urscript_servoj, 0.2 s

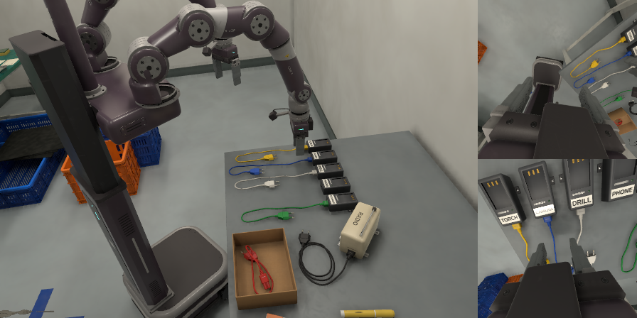R joints 27 65 18 75 -1 22 15, 447 -385 867, -2 0 -100, -65 -76 1, 48. L joints -38 34 20 87 0 39 38, 407 -77 1071, 0 0 -100, 0 -100 0, 94. Torso joints 859. Camera -323 -1041 1605, 48 63 -61, 74 -66 -11
servoj([0.4640, 1.1392, 0.3198, 1.3152, -0.0215, 0.3842, 0.2699]) # right
rq_move(125) # right
servoj([-0.6553, 0.5870, 0.3437, 1.5214, -0.0015, 0.6892, 0.6561]) # left
rq_move(0) # left
set_torso([0.859])

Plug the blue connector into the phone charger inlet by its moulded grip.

servoj([0.4485, 1.1580, 0.3123, 1.2916, -0.0098, 0.3885, 0.2490]) # right
